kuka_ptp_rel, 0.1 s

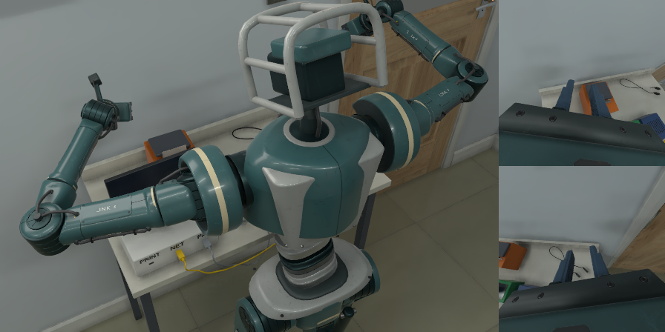R joints 77 78 -61 92 -86 57 -9, 567 -428 376, 71 26 -65, 35 -94 0, 30. L joints 55 77 -47 119 -112 48 22, 532 297 347, 78 -30 -55, -37 -93 -2, 30. Torso joints 484. Base. Camera -645 434 1182, 67 -30 -68, -42 -91 -2

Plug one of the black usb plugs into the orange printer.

R: PTP_REL {A1 -0.49, A2 -0.14, A3 -0.09, A4 -0.50, A5 1.03, A6 0.30, A7 -2.81}
L: PTP_REL {A1 -0.47, A2 -0.38, A3 -0.29, A4 0.76, A5 -2.19, A6 -1.29, A7 -1.36}
SET_base({forward 0.3, left 0.3, turn_left -0.01})
